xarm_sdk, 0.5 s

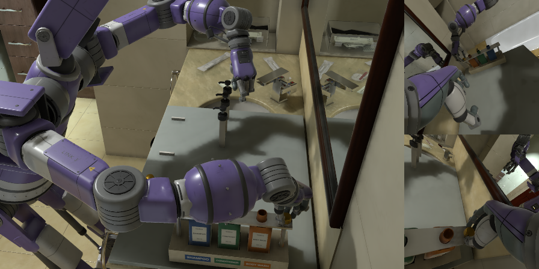R 667 -156 176, 0 -1 -100, 57 82 -1, 21, tips 15 28 124, 24 64 126, 6 64 125, -10 40 66. L 519 204 277, 0 0 -100, -35 94 1, 32, tips 16 -15 109, 16 -79 109, 6 -44 74, -10 -40 66. Base. Camera 570 -843 921, -12 79 -60, 99 15 0
right.set_servo_cartesian([667.2, -156.3, 176.0, -179.5, 0.7, 145.0])
right.set_gripper_position(182)
right.move_thumb(14.7, 28.2, 124.3)
right.move_index(24.2, 63.6, 125.6)
right.move_middle(6.1, 63.9, 125.5)
right.move_ring(-9.9, 40.1, 65.7)
left.set_servo_cartesian([519.0, 204.2, 276.8, 179.7, -0.1, -159.8])
left.set_gripper_position(283)
left.move_thumb(15.8, -14.6, 108.6)
left.move_index(15.6, -79.4, 108.9)
left.move_middle(6.2, -43.7, 74.5)
left.move_ring(-10.0, -40.1, 66.0)
base.move(0.0, 0.0, 0.0)

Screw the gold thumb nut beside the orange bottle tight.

right.set_servo_cartesian([667.1, -156.3, 176.9, -180.2, 0.7, 104.0])
right.set_gripper_position(30)
right.move_thumb(15.9, 41.1, 121.1)
right.move_index(23.1, 57.1, 123.4)
right.move_middle(6.0, 56.4, 122.4)
right.move_ring(-9.9, 40.2, 59.8)
left.set_servo_cartesian([518.8, 204.2, 277.0, 179.6, -0.1, -159.8])
left.set_gripper_position(285)
left.move_thumb(15.7, -14.5, 108.7)
left.move_index(15.4, -79.3, 108.6)
left.move_middle(6.1, -43.7, 74.4)
left.move_ring(-10.0, -40.1, 65.3)
